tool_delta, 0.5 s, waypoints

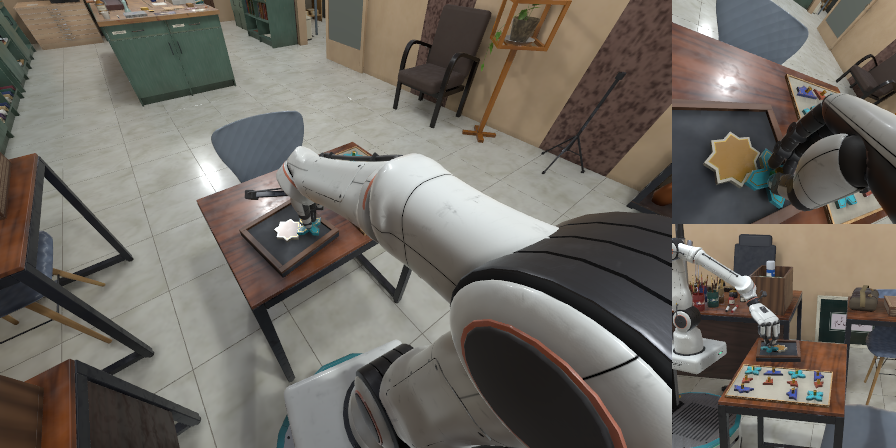R -78 537 525, 0 100 3, -4 -3 100, 4, tips 22 53 177, 34 78 178, 9 78 179, -14 57 90, -30 56 81. Base. Camera 612, 0 73 69, 100 0 0

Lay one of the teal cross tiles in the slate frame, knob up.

R498500505499501496497t500502500i500500499m500498499r500500500l501500500 B500500500
